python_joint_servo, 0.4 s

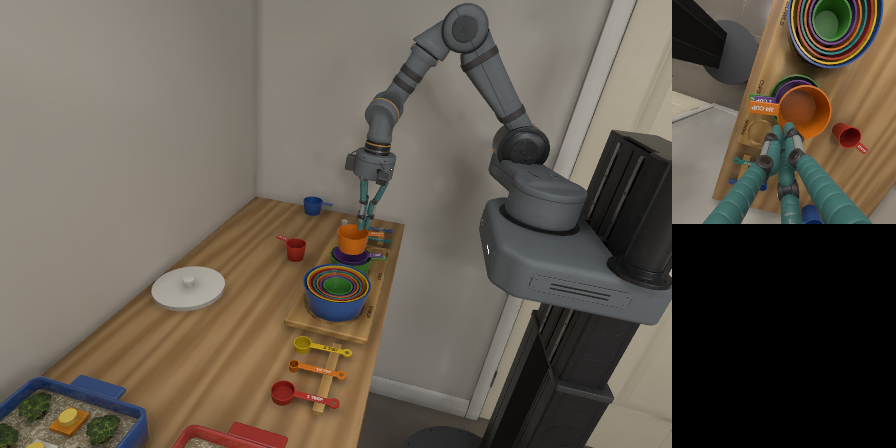R joints 74 -77 31 121 0 30 13, 432 -121 144, 4 6 -100, 43 90 7, 6. Torso joints 903. Base. Camera 315 812 608, 18 -88 -45, -97 -24 9
arm.servo_j([1.300, -1.337, 0.543, 2.109, 0.002, 0.522, 0.233])
arm.gripper.move(0.006)
torso.move(0.903)
base.move(0.000, 0.000, 0.000)

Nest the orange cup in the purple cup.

arm.servo_j([1.300, -1.339, 0.551, 2.111, 0.012, 0.516, 0.228])
arm.gripper.move(0.000)
